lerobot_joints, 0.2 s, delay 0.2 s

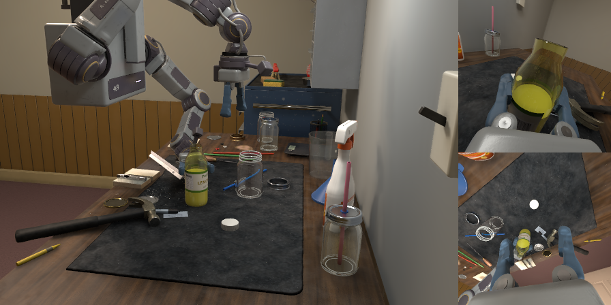R joints 147 -17 -24 96 -43 -50 -142, 423 -218 307, 0 0 -100, -26 -96 0, 72. L joints 44 26 67 99 -40 -2 43, 300 -83 109, 40 -91 1, -91 -40 0, 68. Torso joints 645. Base. Camera 570 -1164 483, -16 95 -28, 99 17 1
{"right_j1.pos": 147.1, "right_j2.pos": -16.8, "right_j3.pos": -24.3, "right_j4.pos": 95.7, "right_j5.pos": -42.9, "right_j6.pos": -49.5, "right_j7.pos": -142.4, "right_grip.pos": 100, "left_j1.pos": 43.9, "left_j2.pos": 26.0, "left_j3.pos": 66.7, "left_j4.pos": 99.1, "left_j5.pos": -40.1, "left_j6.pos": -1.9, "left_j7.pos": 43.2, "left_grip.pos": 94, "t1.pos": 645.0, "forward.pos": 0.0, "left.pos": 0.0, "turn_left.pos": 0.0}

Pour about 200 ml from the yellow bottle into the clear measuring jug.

{"right_j1.pos": 147.1, "right_j2.pos": -16.7, "right_j3.pos": -24.3, "right_j4.pos": 95.6, "right_j5.pos": -42.9, "right_j6.pos": -49.6, "right_j7.pos": -142.4, "right_grip.pos": 100, "left_j1.pos": 45.3, "left_j2.pos": 26.8, "left_j3.pos": 66.9, "left_j4.pos": 101.9, "left_j5.pos": -39.3, "left_j6.pos": 0.1, "left_j7.pos": 43.1, "left_grip.pos": 80, "t1.pos": 644.9, "forward.pos": -0.1, "left.pos": 0.2, "turn_left.pos": 0.0}
